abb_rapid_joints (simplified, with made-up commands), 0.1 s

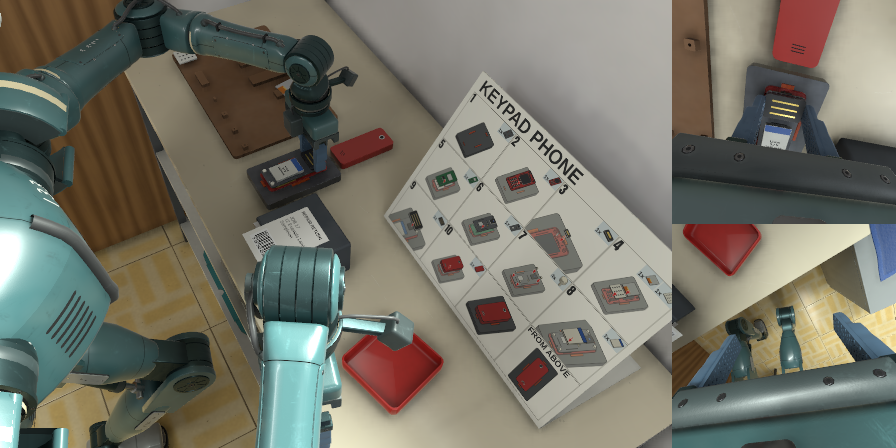R joints 94 45 -63 115 -74 115 -106, 374 -182 220, 0 0 -100, 0 -100 0, 110. L joints 76 59 -75 98 83 -94 55, 470 315 41, 0 0 -100, 28 -96 0, 44. Torso joints 256. Base. Camera 348 -430 841, 13 58 -80, 98 -21 0
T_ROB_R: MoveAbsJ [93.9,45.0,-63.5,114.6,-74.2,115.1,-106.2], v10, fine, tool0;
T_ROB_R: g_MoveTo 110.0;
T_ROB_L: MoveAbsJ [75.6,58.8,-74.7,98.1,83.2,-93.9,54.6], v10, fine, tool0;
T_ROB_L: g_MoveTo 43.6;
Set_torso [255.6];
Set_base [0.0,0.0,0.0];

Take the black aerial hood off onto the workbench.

T_ROB_L: MoveAbsJ [76.3,58.8,-74.3,98.2,83.7,-94.9,54.7], v50, fine, tool0;
T_ROB_L: g_MoveTo 31.0;
